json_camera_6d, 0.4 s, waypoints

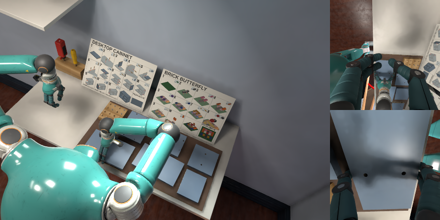R -294 204 1370, -14 57 81, -40 71 -58, 126, tips 0 -80 143, 12 77 144, -12 77 144. L -489 -42 1184, -14 57 81, 40 -72 57, 14, tips 0 16 145, 12 -15 147, -12 -15 147. Base. Camera 1284, 13 -58 -80
{"right": {"position": [-0.294, 0.204, 1.370], "rotation": [0.907, 0.400, -0.131, -0.398, 0.714, -0.576], "gripper": 0.126, "thumb": [0.000, -0.080, 0.143], "index": [0.012, 0.077, 0.144], "middle": [-0.012, 0.077, 0.144]}, "left": {"position": [-0.489, -0.042, 1.184], "rotation": [-0.907, -0.402, 0.128, 0.398, -0.716, 0.574], "gripper": 0.014, "thumb": [0.000, 0.016, 0.145], "index": [0.012, -0.015, 0.147], "middle": [-0.012, -0.015, 0.147]}, "base": [0.000, 0.000, 0.000]}

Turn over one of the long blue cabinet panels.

{"right": {"position": [-0.294, 0.204, 1.370], "rotation": [0.907, 0.400, -0.131, -0.399, 0.714, -0.576], "gripper": 0.122, "thumb": [0.000, -0.059, 0.149], "index": [0.012, 0.061, 0.149], "middle": [-0.012, 0.061, 0.149]}, "left": {"position": [-0.489, -0.042, 1.184], "rotation": [-0.907, -0.402, 0.128, 0.398, -0.716, 0.574], "gripper": 0.014, "thumb": [0.000, 0.016, 0.145], "index": [0.012, -0.015, 0.147], "middle": [-0.012, -0.015, 0.147]}, "base": [0.000, 0.000, 0.000]}
